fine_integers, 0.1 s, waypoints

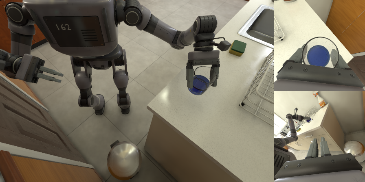R 369 -42 1026, 22 94 -27, 84 -32 -44, 14. L 412 509 1012, 70 3 -72, 4 -100 -1, 82. Camera 700 244 1427, -54 3 -84, 4 100 1
36880,-4177,102589,-17665,-8089,-9114,1380,41216,50926,101194,-28886,-583,-11766,8199

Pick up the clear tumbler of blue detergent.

38420,-1843,98223,-18928,-7738,-7857,1390,40378,46730,101993,-29393,1717,-11981,7190
